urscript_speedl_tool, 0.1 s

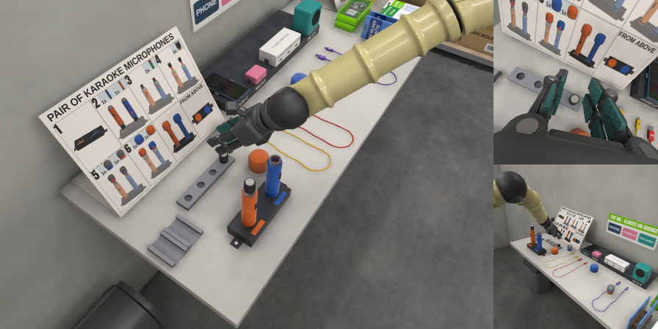R -54 697 630, -63 72 28, 41 0 91, 38. Base. Camera 815, 1 79 62, 100 -1 0

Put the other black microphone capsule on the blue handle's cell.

speedl(in_tool([-0.040, 0.025, 0.076, 0.00, 0.00, 0.00]), a=5)
rq_move(169)
set_base([0.000, 0.000, 0.00])
